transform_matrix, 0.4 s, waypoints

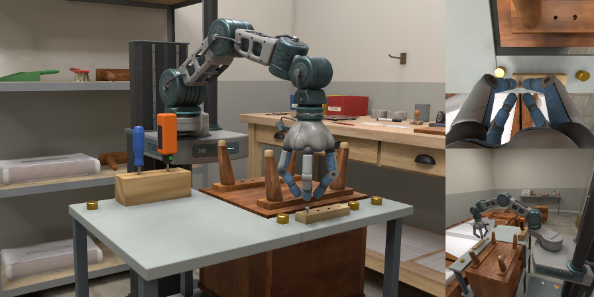R 698 -55 72, 0 0 -100, 71 70 0, 24, tips 0 -22 157, 22 0 157, 0 22 158, -21 0 157. Base. Camera 1450 -780 321, -82 55 -15, 55 83 0
matrix: -0.704 0.710 -0.002 0.698 0.710 0.704 0.004 -0.055 0.004 0.001 -1.000 0.072; gripper: 0.024; thumb: 0.000 -0.022 0.157; index: 0.022 0.000 0.157; middle: 0.000 0.022 0.158; ring: -0.021 0.000 0.157
base: 0.000 0.000 0.000

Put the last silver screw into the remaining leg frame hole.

matrix: -0.704 0.710 0.003 0.699 0.710 0.704 -0.003 -0.054 -0.004 0.000 -1.000 0.039; gripper: 0.025; middle: 0.000 0.021 0.158
